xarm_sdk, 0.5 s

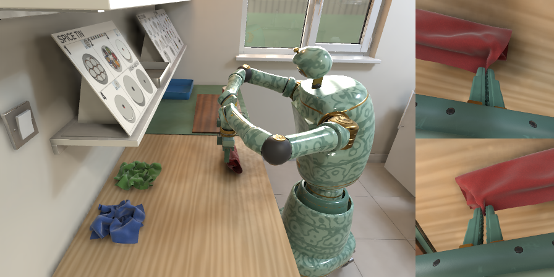R 532 -38 55, 0 0 -100, 0 100 0, 6. L 534 142 61, -1 -1 -100, 0 100 -1, 2. Base. Camera 615 1111 676, 0 -88 -47, -100 -1 2
right.set_servo_cartesian([531.9, -37.9, 54.6, 179.8, -0.2, -179.9])
right.set_gripper_position(50)
left.set_servo_cartesian([534.0, 141.8, 60.9, -179.6, -0.3, -179.8])
left.set_gripper_position(18)
base.move(0.0, 0.0, 0.0)

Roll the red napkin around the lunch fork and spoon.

right.set_servo_cartesian([549.4, -37.7, 44.4, 179.8, -0.1, -179.8])
right.set_gripper_position(46)
left.set_servo_cartesian([550.2, 142.7, 49.2, -179.6, -0.1, -179.9])
left.set_gripper_position(42)
base.move(0.0, 0.1, 0.0)
